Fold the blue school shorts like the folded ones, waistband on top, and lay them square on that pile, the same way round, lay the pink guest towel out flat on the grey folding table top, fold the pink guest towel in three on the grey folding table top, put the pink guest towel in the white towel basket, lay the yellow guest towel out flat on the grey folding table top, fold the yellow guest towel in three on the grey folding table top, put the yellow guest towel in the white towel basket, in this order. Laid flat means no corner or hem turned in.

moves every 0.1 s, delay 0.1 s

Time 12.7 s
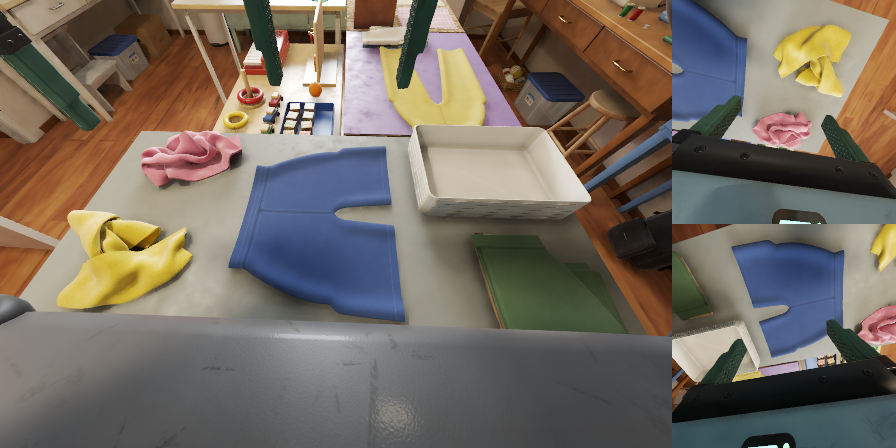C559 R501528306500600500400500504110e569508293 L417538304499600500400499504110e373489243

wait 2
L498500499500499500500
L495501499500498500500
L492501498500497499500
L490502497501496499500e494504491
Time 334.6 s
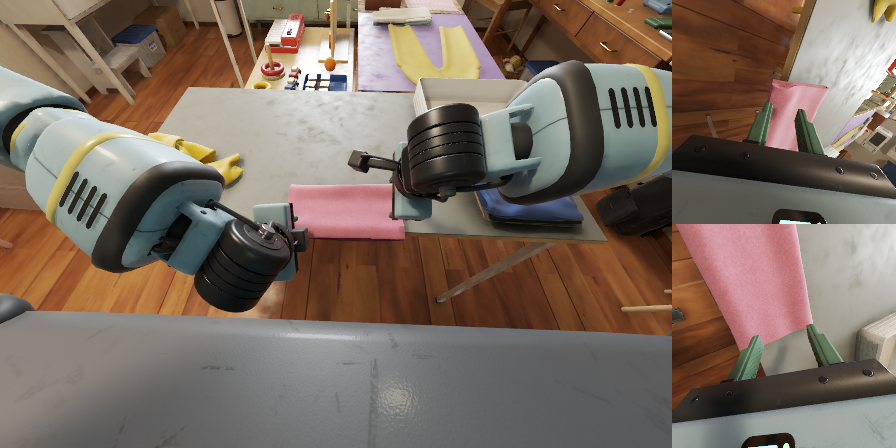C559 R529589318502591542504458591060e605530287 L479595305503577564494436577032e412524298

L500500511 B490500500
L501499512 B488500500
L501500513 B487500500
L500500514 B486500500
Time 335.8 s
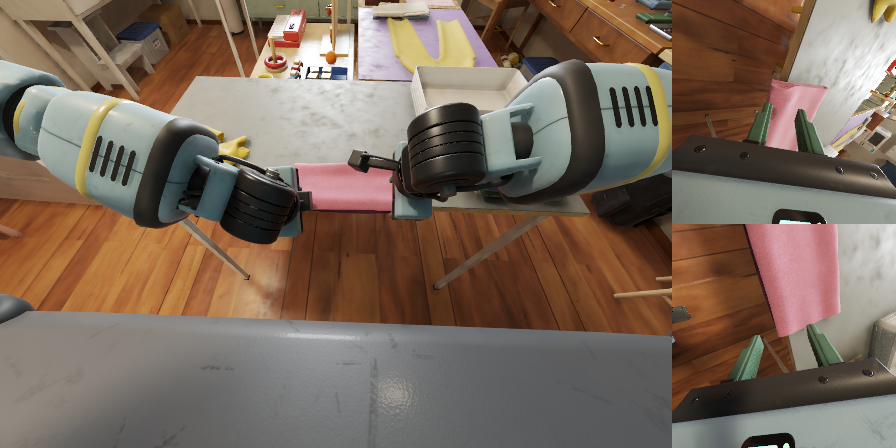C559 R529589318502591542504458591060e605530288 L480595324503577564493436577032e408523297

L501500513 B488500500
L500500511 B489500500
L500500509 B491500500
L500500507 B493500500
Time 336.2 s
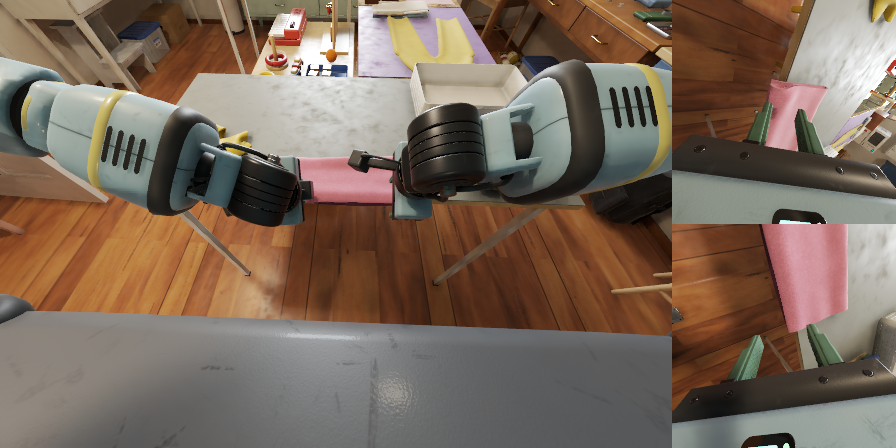C559 R529589318502591542504458591060e605530288 L480595329503577564494436577032e407523297

L500500506 B494500500
L500500504
B498500500
hold
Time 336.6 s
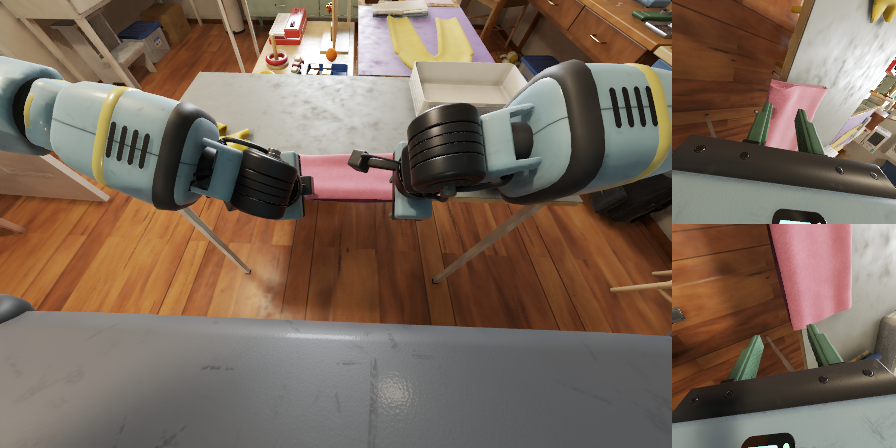C559 R529589318502591542504458591060e605530287 L480595331503577564493436577032e407523296

hold
hold
R500503501505500500500 L500500495502501501528
R501507502510500499500 L501501490504502502500
R502511502514500499500 L501502488506503503500
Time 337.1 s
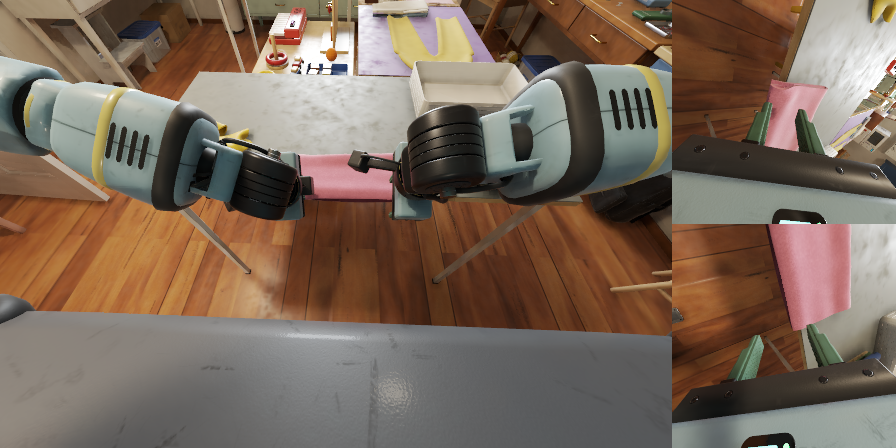C559 R529590318502590544504456589060e605530287 L480595330503576565494435576040e407523296

R502512503516500500500 L501503488507503504500
R502513504517500500500 L500504491508503503500
R502514505517500499500 L500505494509503502500
R501514505517500499500 L500509496509501502500
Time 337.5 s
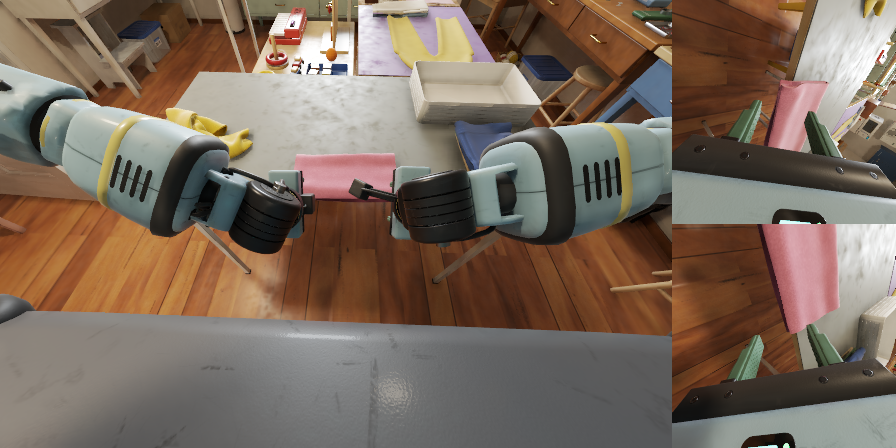C559 R530595319503577564504436577060e604535288 L480596326503569572501428569060e410525298

R501514505517500499500 L500512498510500501500e513512506
R501514504515499499500e491513504 L500514498510500500500
R501512504512499500500e483494508 L500513498508500499500
R501506503507500500500e486488507 L500508499505500499500
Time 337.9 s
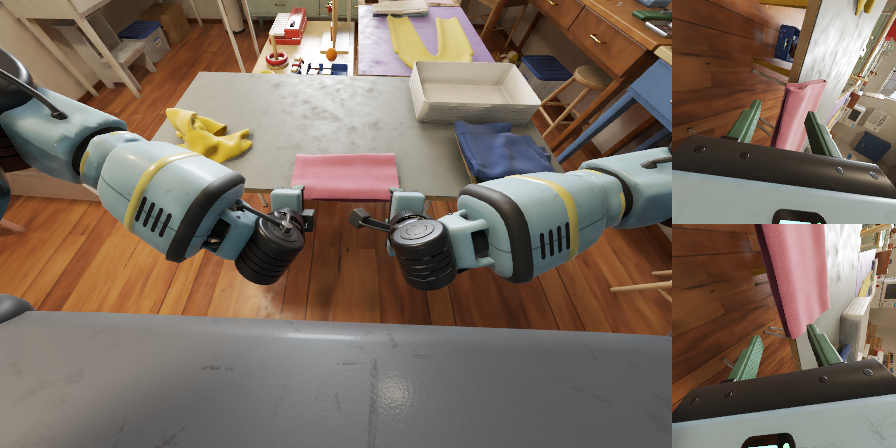C559 R531601321503560580502420560060e601543289 L480601324503558582502418558060e415531300

hold
hold
R501501499500500500500
R500500500
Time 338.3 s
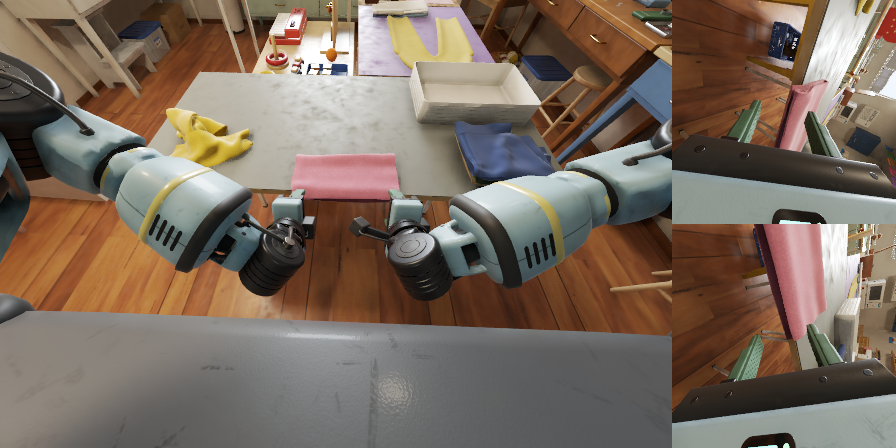C559 R531603322503555584502416555060e598540291 L481603324504554584502416554060e416534300

hold
hold
hold
R500502504 L500503505
R500505509 L499506510500500501500
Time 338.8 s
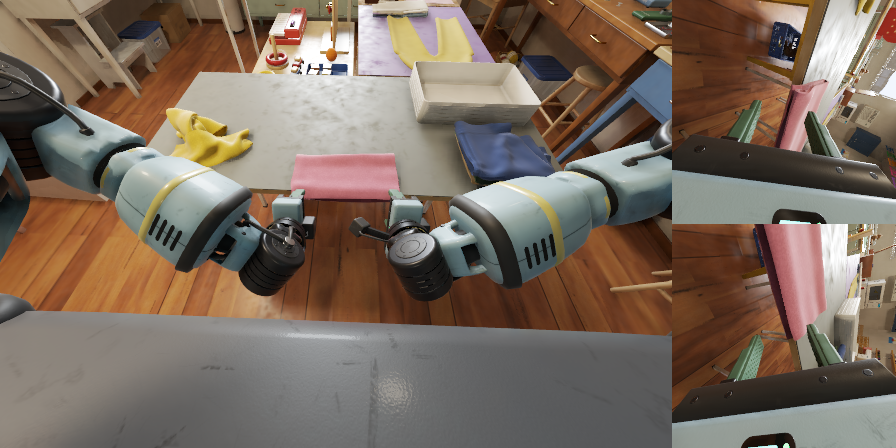C559 R531603322503554584502416554060e598540291 L481603324504554584502416554060e416534300

R500506513 L499507514
R501504515e499498500 L500505515
R501502516e498494501 L501503516
R500500515e500497500 L501500516499500500500
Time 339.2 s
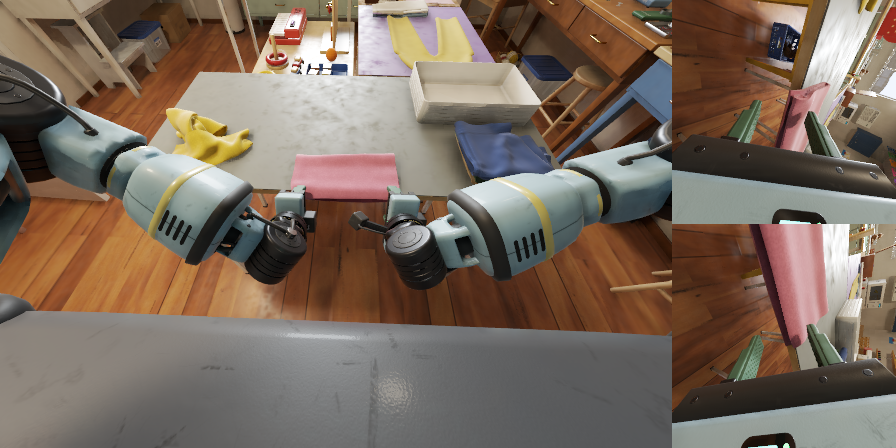C559 R531605327503554584502416554060e598540291 L480605329503554584502416554060e416534300

R500499514e501499499 L501499514
R501499512e500496500 L501499512
R501500507e500498500 L500500507
hold
